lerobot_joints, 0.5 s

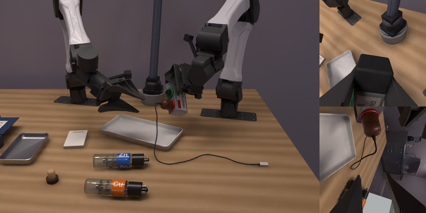R joints 37 0 135 -16 58 64, 308 37 928, 29 87 -41, -4 44 90, 44. L joints 19 -17 131 72 41 48, 147 111 955, -31 -69 -66, -60 68 -42, 49. Camera 1096 294 1299, -88 -22 -42, -23 97 -1
{"right_j1.pos": 36.6, "right_j2.pos": -0.4, "right_j3.pos": 134.8, "right_j4.pos": -15.7, "right_j5.pos": 58.3, "right_j6.pos": 63.7, "right_grip.pos": 59, "left_j1.pos": 19.4, "left_j2.pos": -17.2, "left_j3.pos": 131.0, "left_j4.pos": 72.0, "left_j5.pos": 41.4, "left_j6.pos": 48.0, "left_grip.pos": 65}

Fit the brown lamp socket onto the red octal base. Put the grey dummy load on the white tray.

{"right_j1.pos": 23.9, "right_j2.pos": -5.6, "right_j3.pos": 143.0, "right_j4.pos": -18.3, "right_j5.pos": 52.6, "right_j6.pos": 63.7, "right_grip.pos": 59, "left_j1.pos": 33.9, "left_j2.pos": -14.1, "left_j3.pos": 124.6, "left_j4.pos": 72.8, "left_j5.pos": 60.2, "left_j6.pos": 40.2, "left_grip.pos": 51}
